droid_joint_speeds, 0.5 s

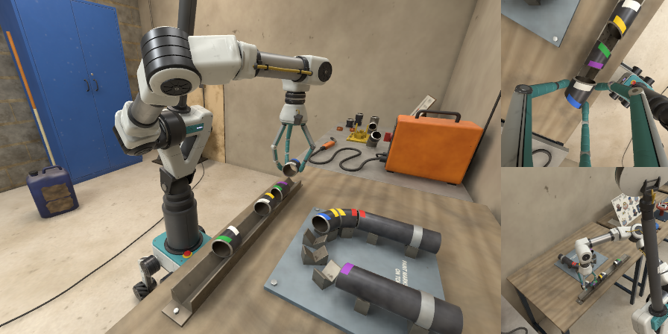R joints 142 14 -106 88 -56 86 62, 525 79 103, 0 0 -100, -100 -10 0, 50, tips 0 -40 199, 23 16 198, -23 16 198. Torso joints 148. Camera 830 -554 392, -54 74 -39, 80 60 2

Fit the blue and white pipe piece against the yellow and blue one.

[-0.04, 0.32, -0.11, -0.21, -0.11, 0.16, -0.50, 0.80, 0.000, 0.000, 0.000, 0.002, -0.003, 0.000, -0.005, -0.002, 0.001, 0.000]
